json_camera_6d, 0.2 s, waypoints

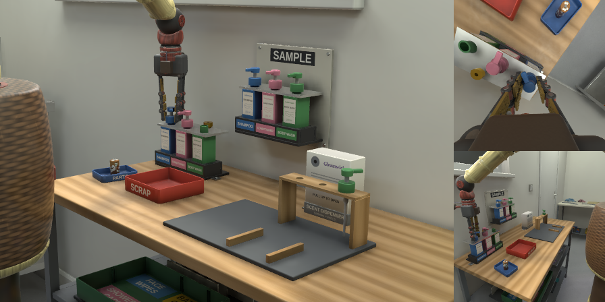R -167 -111 1977, -1 97 24, -96 -7 26, 34. Base. Camera 517, 1 -97 -23
{"arm": {"position": [-0.167, -0.111, 1.977], "rotation": [-0.266, 0.226, -0.937, -0.964, -0.072, 0.257], "gripper": 0.034}, "base": [0.000, 0.000, 0.000]}

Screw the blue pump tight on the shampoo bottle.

{"arm": {"position": [-0.167, -0.111, 1.977], "rotation": [-0.259, 0.226, -0.939, -0.966, -0.070, 0.249], "gripper": 0.045}, "base": [0.000, 0.000, 0.000]}
